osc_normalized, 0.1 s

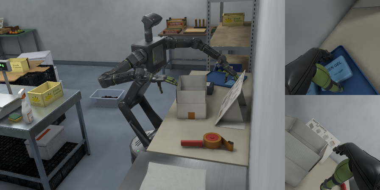R 403 -364 1065, 43 25 -87, 75 43 50, 96, tips 15 -12 123, 21 106 124, 4 106 125, -12 107 121, -28 104 102. L 583 409 825, -1 0 -100, -99 11 1, 88, tips 15 5 124, 21 -98 125, 4 -98 125, -12 -99 122, -28 -99 105. Base. Camera 1301 -1863 1845, -54 72 -42, 82 56 -9

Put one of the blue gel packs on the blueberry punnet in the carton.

[-0.003, 0.000, 0.001, 0.000, 0.000, 0.000, -1.00, 0.000, 0.000, 0.000, 0.000, 0.000, 0.000, 0.000, 0.000, 0.000, 0.000, 0.000, 0.000, 0.000, 0.000, 0.000, -0.002, -0.001, -0.016, 0.000, 0.000, 0.000, -0.82, 0.000, 0.000, 0.000, 0.000, 0.000, 0.000, 0.000, 0.000, 0.000, 0.000, 0.000, 0.000, 0.000, 0.000, 0.000, 0.000, 0.000, 0.000]
